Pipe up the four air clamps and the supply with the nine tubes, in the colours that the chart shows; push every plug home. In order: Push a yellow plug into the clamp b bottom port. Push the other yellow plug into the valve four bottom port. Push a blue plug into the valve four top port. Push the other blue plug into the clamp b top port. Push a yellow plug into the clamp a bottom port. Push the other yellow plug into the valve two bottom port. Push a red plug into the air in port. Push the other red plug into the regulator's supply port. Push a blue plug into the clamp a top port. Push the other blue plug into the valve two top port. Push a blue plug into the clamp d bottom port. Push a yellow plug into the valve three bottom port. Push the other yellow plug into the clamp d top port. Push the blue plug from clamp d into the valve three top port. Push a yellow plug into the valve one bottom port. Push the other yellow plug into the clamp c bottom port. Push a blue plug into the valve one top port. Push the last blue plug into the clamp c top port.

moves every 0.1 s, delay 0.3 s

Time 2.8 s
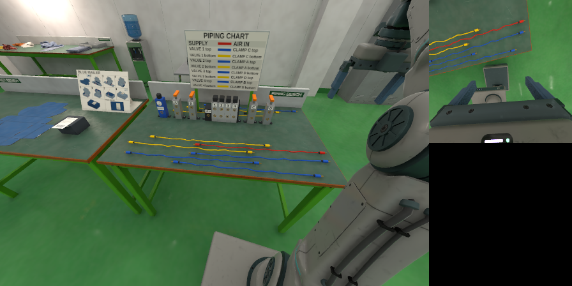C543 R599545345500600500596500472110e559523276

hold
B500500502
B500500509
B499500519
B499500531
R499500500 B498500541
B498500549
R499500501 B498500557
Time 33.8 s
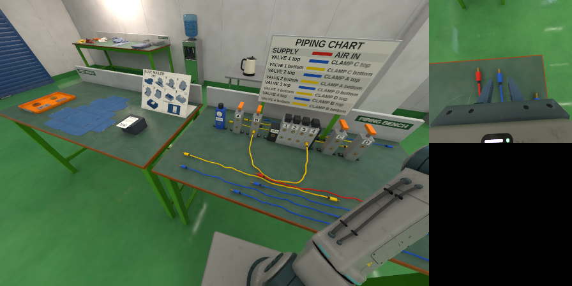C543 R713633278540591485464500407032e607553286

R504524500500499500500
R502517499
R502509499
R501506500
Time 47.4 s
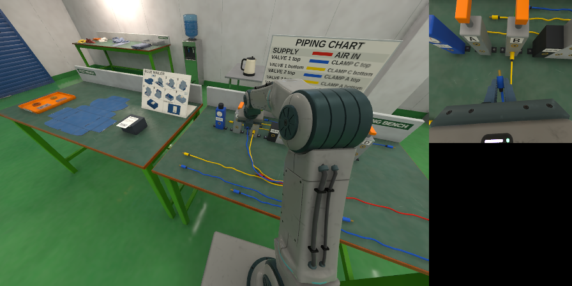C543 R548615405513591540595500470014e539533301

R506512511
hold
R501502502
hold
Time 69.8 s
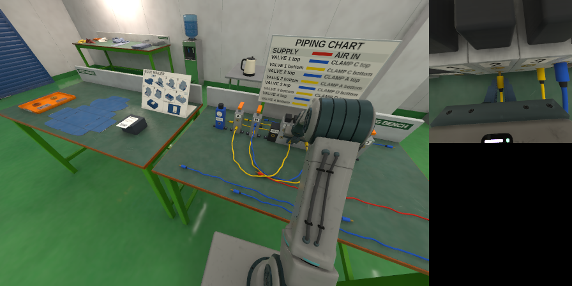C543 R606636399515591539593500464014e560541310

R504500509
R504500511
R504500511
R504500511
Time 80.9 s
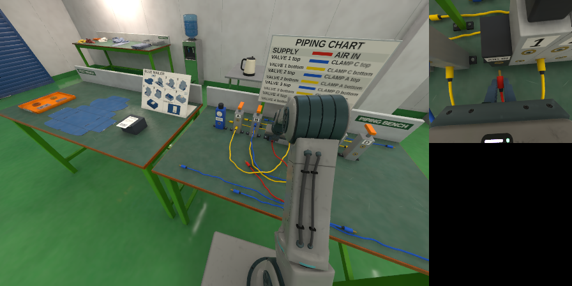C543 R582636403515591539593500463013e547538309

R502499505
R502501506
R502502506
R502502506
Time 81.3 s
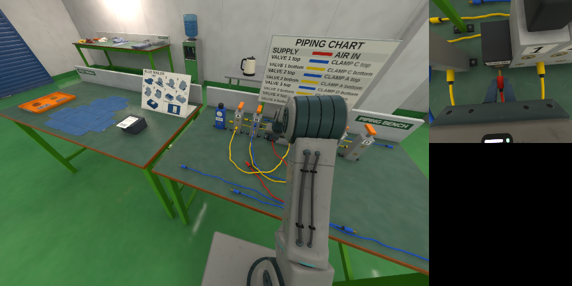C543 R583636405515591539593500463013e547539310

R502500505
R502500505
R502500506
R503500507
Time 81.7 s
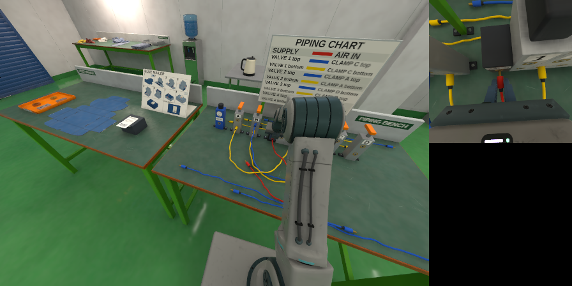C543 R584636407515591539593500463013e548541312

R503500508
R503500508
R504500509
R504500511
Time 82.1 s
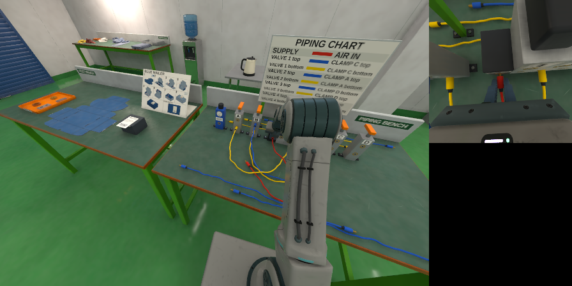C543 R585636409515591538593500463013e549542314

R504500511
R504499511
R505499513
R501501502501500500500
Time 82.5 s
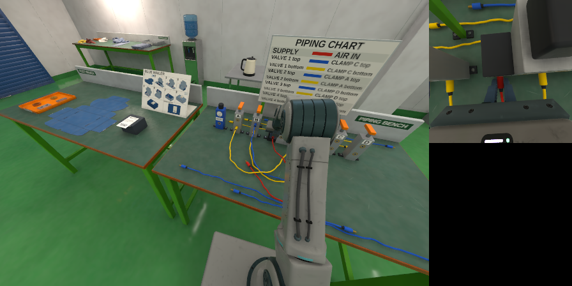C543 R586636410515592537593500463013e549544316

R501501502503500499500
hold
hold
hold
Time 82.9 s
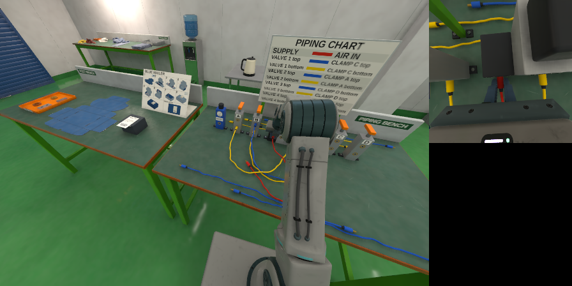C543 R585636410514592537593500463013e549543314

hold
R501500501502500499519
R500498500
R498491496
R497481493
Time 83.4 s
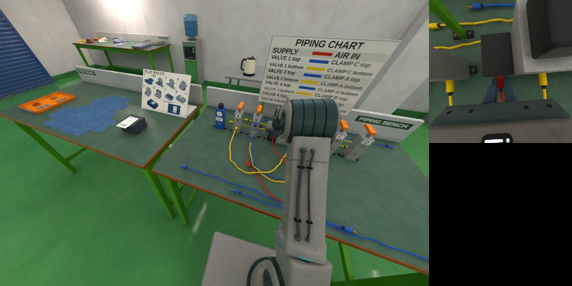C543 R585636410515591539593500463025e549543314

R495467489
R492458486500499500500
R479455481500496500500
R466461476500491500500
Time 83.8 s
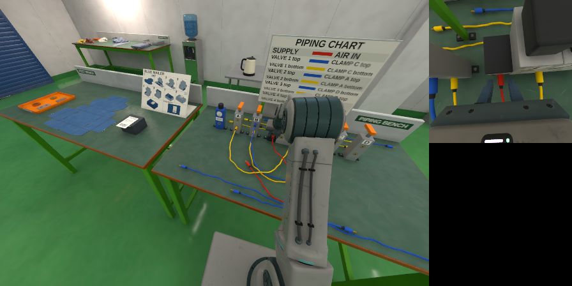C543 R584630407516591539593500463032e548539310

R452470471500486500500
R446478465499482500500
R446488456499478500500
R451498451499475500500
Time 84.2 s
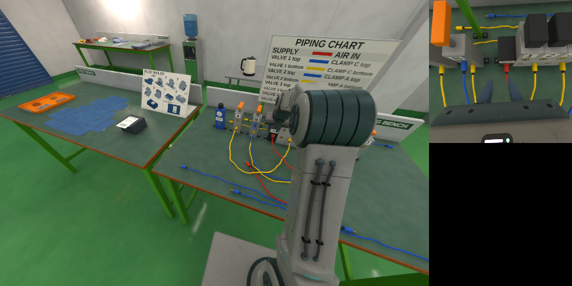C543 R572614398511590542596500474032e544529295

R459513452500473500500
R467528458500474500500
R475543466499476500500
R480548472499478500500
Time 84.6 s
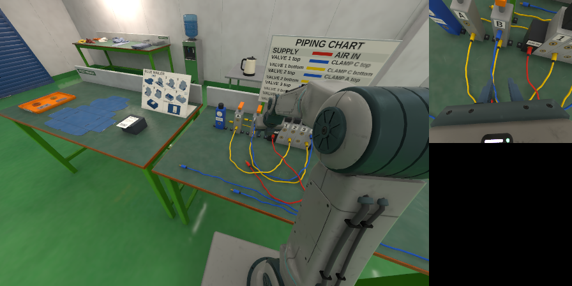C543 R552612381498590543600499506032e543522277

R485542479499482501500
R490529485500487501500
R495515492
R498505497500498500500
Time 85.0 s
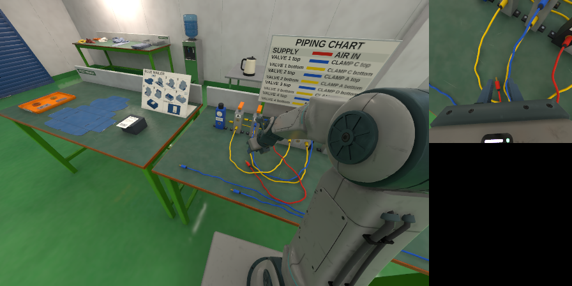C543 R543630369485591540593500536032e546522277

hold
hold
hold
R501509499500500500496
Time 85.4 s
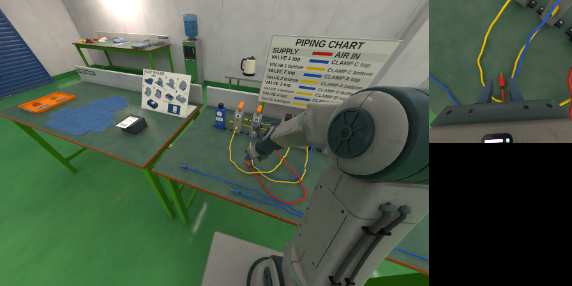C543 R542633367483591539591500541032e546522278

R501518498500501500494
R501525498
R500524499500501500500
R500519500
R499511501
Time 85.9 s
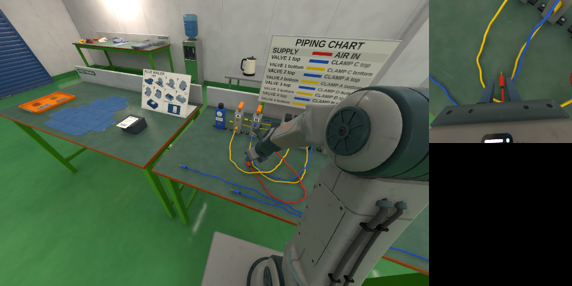C543 R542638366483591539591500540026e548524282

R496504499
R494502497
R495504498
R498506499
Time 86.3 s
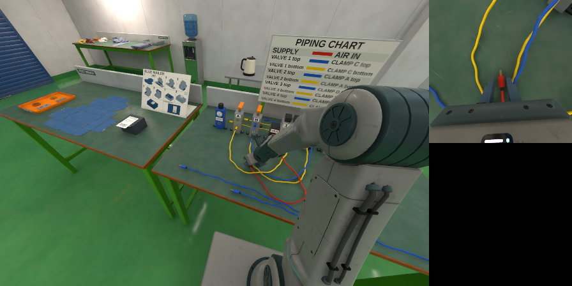C543 R542644366483591539592500540026e549525286

R500507500
R500506500
hold
hold
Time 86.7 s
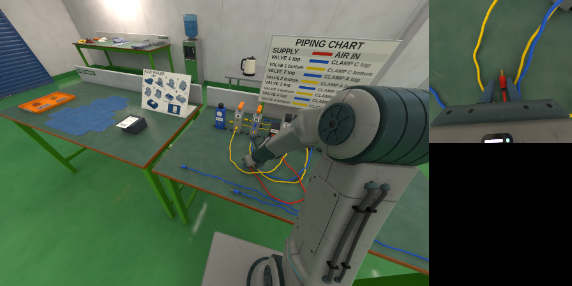C543 R540646366483591539592500540026e550526287

R500501500500500500474
hold
hold
hold
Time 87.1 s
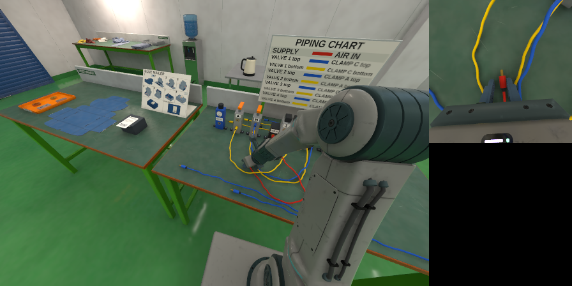C543 R540647366483591539592500540022e550526288

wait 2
R499490502
R498478503500499500500
R495458506500497500500
R494445508500495500500
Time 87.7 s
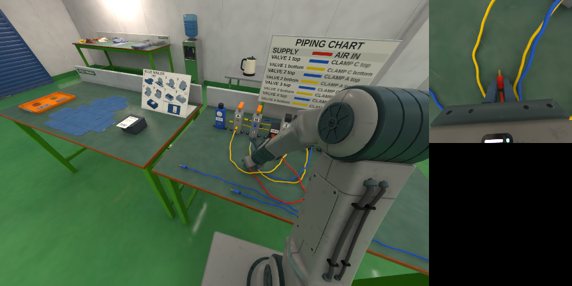C543 R540646366483591539592500540014e549526287

R493436510500495500500
R491438511
R485449520500504500500
R477464530500511500500
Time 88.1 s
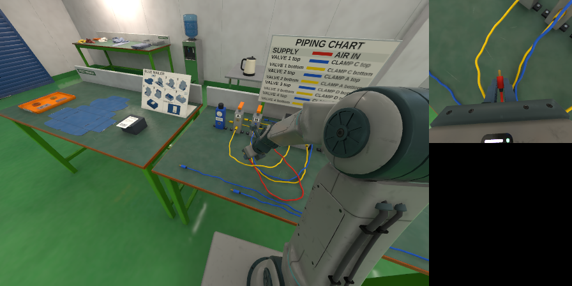C543 R538626369481591538589500545014e545522276

R467481543500520500500
R460493551500526500500
R457500556500530500500e465518545
R456502556501531500500
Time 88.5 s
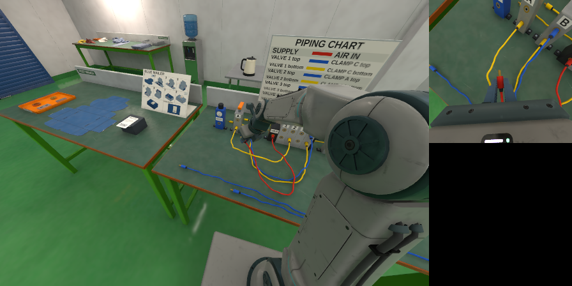C543 R530610380486591540595500532014e541522276

R459506555501530500500
R463512553501527500500
R470525551500521501500
R476535548501515500500
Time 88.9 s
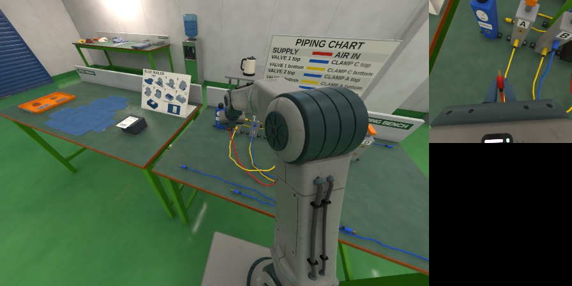C543 R513611402504591542600499492014e526531295

R483541545501511500500
R486541541501509500500
R494536535500506501500
R502530529500503501500
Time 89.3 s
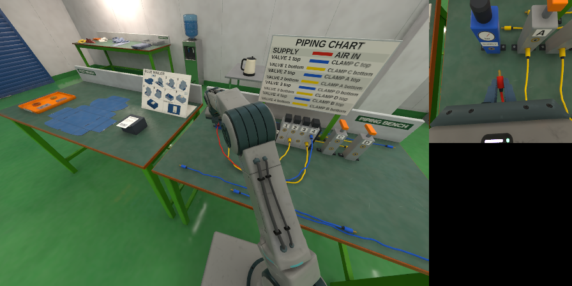C543 R503623421514591540595499469014e513549314

R506521520
R506514512
R503506506
hold
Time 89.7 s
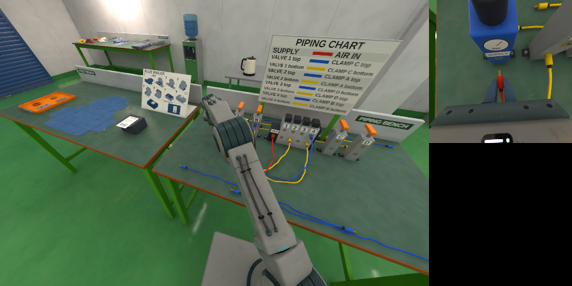C543 R502635433516591539593499463014e511565326

hold
hold
hold
hold
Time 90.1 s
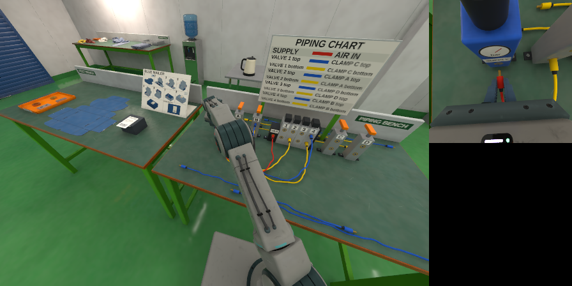C543 R503636435516591539593500463014e512567327

R500500500
R501499502
R502499504
R502498506
R502498506
R502499506
R502502505
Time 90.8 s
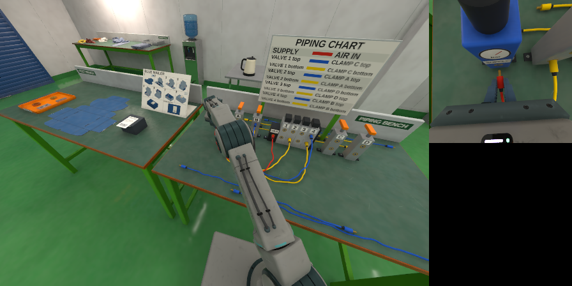C543 R503636436516591539593500463014e512568328

R502503506
R502502506
R503500506
R503501507
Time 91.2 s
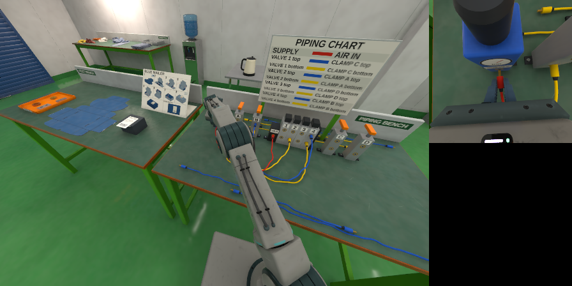C543 R504637438516591539593500463014e513571330

R503501507
R503501508
R503501508501500500500
R504501510
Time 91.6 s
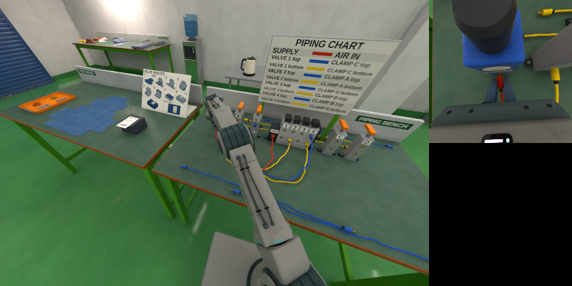C543 R505636440516591539593500463014e514574332

R504501511
R504500512
R504500512
R500501501500500500500
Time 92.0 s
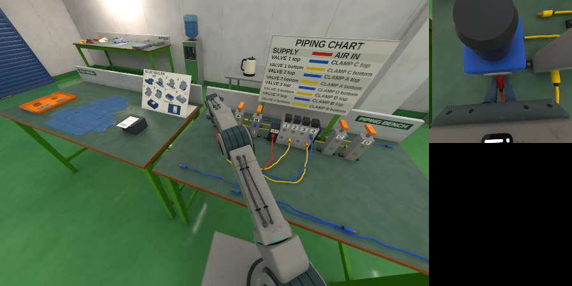C543 R505636442516591538593499463014e515577334

R500501501502500500500
hold
hold
R502501502
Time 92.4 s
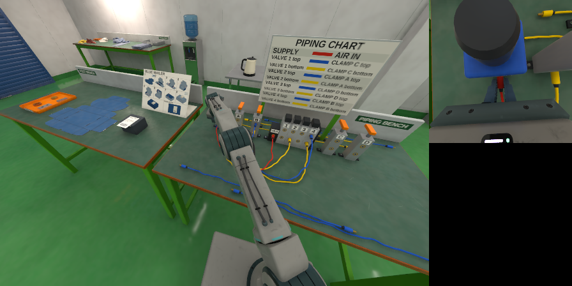C543 R505636441516591538593499463014e515576334

R501501502
R501501502501500500518
R501501501
R500501499
R498495495
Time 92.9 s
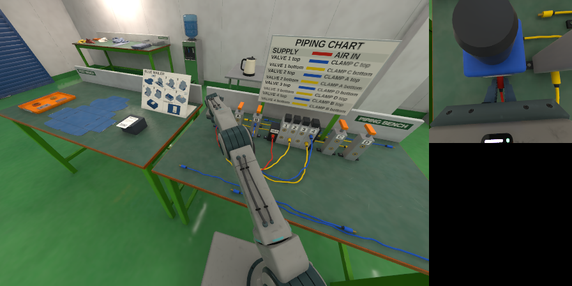C543 R505636442516591538593500463022e514576334

R496487492
R490478486501497500500
R480471478500494500500
R466470470500487500500
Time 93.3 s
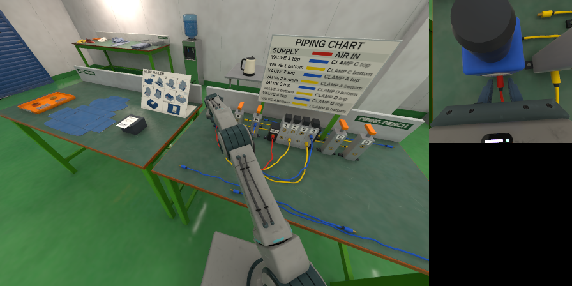C543 R504635440515591539593500463032e514573332

R454476466500481499500
R451486460500474499500
R457493452500469500500
R467499445500466500500
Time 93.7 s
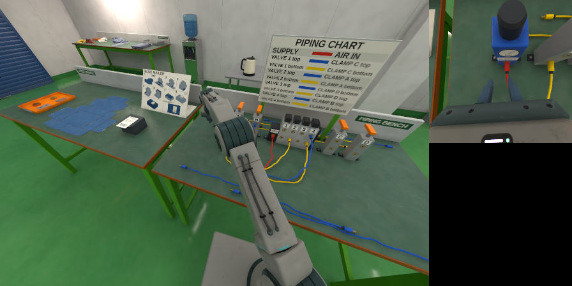C543 R492624430509590542598500478032e511559322

R474503441500464500500
R476506440499463500500
R477506440499463500500
R477506439499463501500
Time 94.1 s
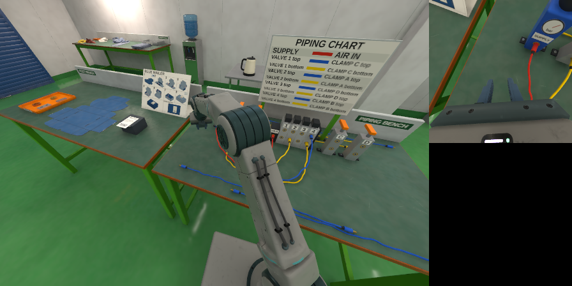C543 R477623409491590542597499523032e515543308

R476509439499463501500
R477513441499464500500
R477517443499465500500
R481517452499470500500
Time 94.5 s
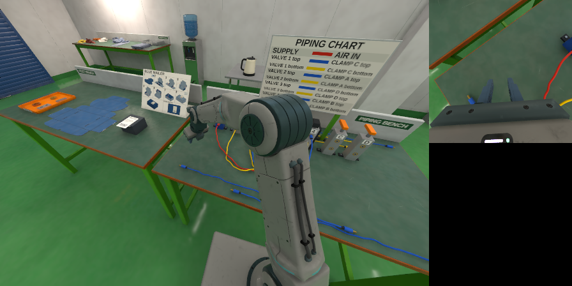C543 R468626385471590532573499568032e526534300

R487514465499478501500
R492508480499487501500
R496504492
hold
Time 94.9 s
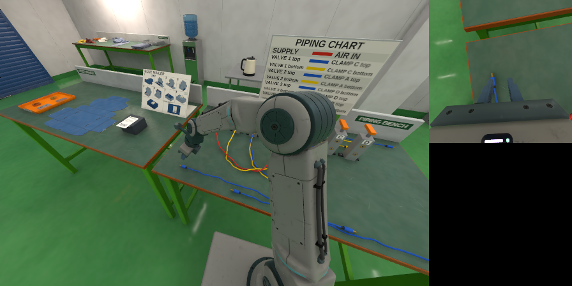C543 R460632366461591517539499592032e532533300

hold
hold
hold
hold
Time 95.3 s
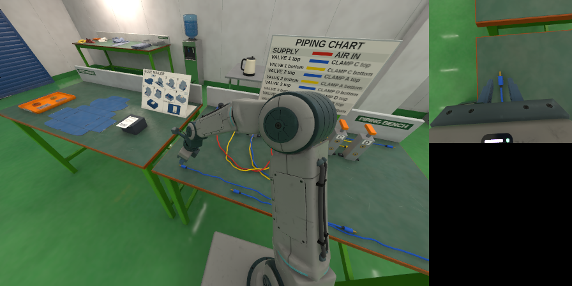C543 R459634364460591515535500594032e533533300

R501500500
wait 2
R500501500
R500510500
R501520499
R501528499500501499500
R500529499
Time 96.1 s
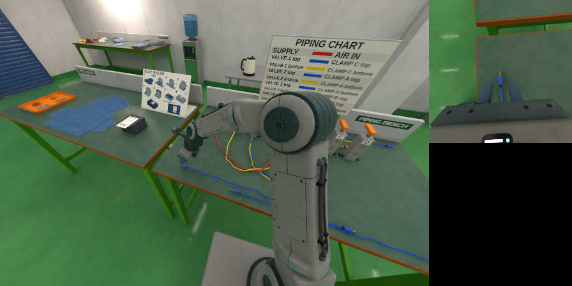C543 R459634364460590515535500594032e533533301

R498522499
R499513500
R499507500
R499505500
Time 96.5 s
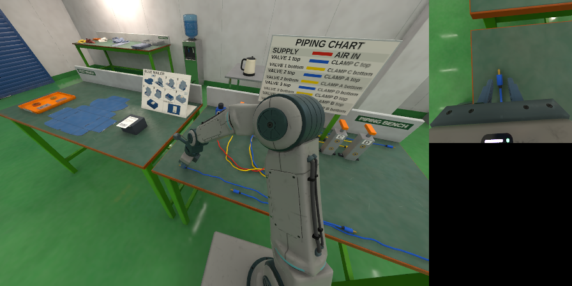C543 R459645363461591515536500593032e530537306

hold
R500501500
R500501500500500500469
hold
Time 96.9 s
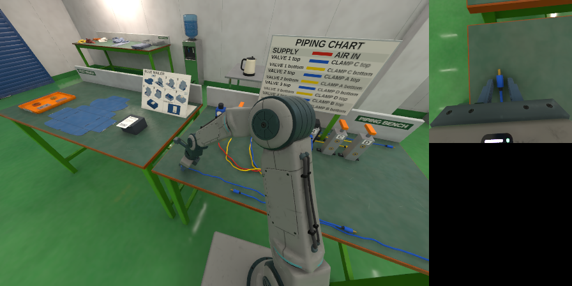C543 R459647363461591515536500593032e530538307

hold
hold
hold
hold
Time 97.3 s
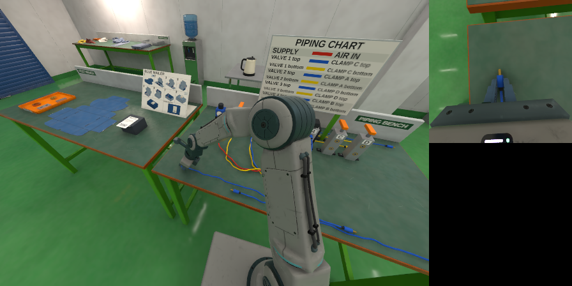C543 R459647363461591515536500593013e530538307

R502492502500503500500
R505481505500505500500
R509464509500509500500
R514454513500514500500
R522454521500520500500
R529462528500525500500
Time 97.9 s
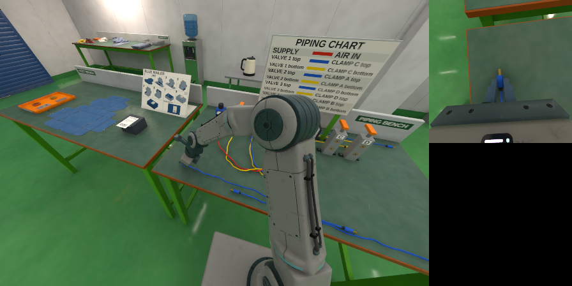C543 R461640365462591518542500591013e531535303

R538473536500530500500
R543480540500533500500
R546483542500535500500
R546484543500535499500
